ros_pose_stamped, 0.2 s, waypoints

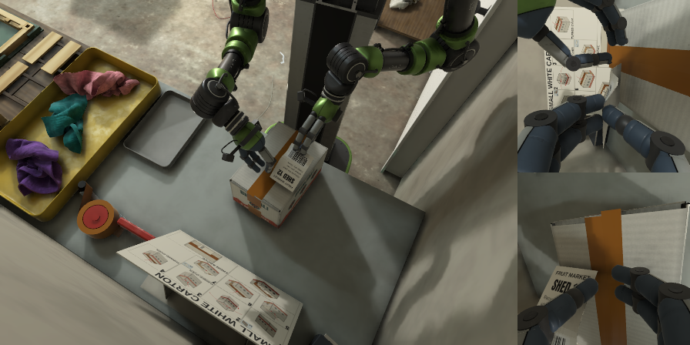R 429 -38 197, 12 41 -91, -24 -87 -42, 14, tips 0 -14 145, 12 16 148, -12 18 148. L 365 43 242, 85 -24 -47, -45 13 -88, 0, tips 0 6 145, 12 -7 146, -12 -6 147. Base. Camera 838 112 1062, -40 -16 -90, -36 93 -1
right_pose: {position: {x: 0.4292, y: -0.0381, z: 0.1967}, orientation: {x: -0.967, y: 0.130, z: -0.031, w: 0.215}}
right_gripper: {position: 0.0144}
right_thumb: {thumb_x: 0.0000, thumb_y: -0.0142, thumb_z: 0.1454}
right_index: {index_x: 0.0115, index_y: 0.0163, index_z: 0.1479}
right_middle: {middle_x: -0.0115, middle_y: 0.0182, middle_z: 0.1484}
left_pose: {position: {x: 0.3646, y: 0.0435, z: 0.2416}, orientation: {x: -0.518, y: 0.682, z: -0.410, w: 0.313}}
left_gripper: {position: 0.0000}
left_thumb: {thumb_x: 0.0000, thumb_y: 0.0064, thumb_z: 0.1451}
left_index: {index_x: 0.0115, index_y: -0.0071, index_z: 0.1460}
left_middle: {middle_x: -0.0115, middle_y: -0.0060, middle_z: 0.1465}
base: {forward: 0.0000, left: 0.0000, turn_left: 0.000}

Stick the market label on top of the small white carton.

right_pose: {position: {x: 0.4300, y: -0.0378, z: 0.2102}, orientation: {x: -0.967, y: 0.129, z: -0.031, w: 0.215}}
right_gripper: {position: 0.0111}
right_thumb: {thumb_x: 0.0000, thumb_y: -0.0145, thumb_z: 0.1455}
right_index: {index_x: 0.0115, index_y: 0.0136, index_z: 0.1464}
right_middle: {middle_x: -0.0115, middle_y: 0.0132, middle_z: 0.1464}
left_pose: {position: {x: 0.3598, y: 0.0428, z: 0.2242}, orientation: {x: -0.519, y: 0.678, z: -0.412, w: 0.318}}
left_thumb: {thumb_x: 0.0000, thumb_y: 0.0000, thumb_z: 0.1428}
left_index: {index_x: 0.0115, index_y: -0.0019, index_z: 0.1439}
left_middle: {middle_x: -0.0115, middle_y: -0.0009, middle_z: 0.1445}
base: {forward: -0.0002, left: 0.0001, turn_left: 0.000}
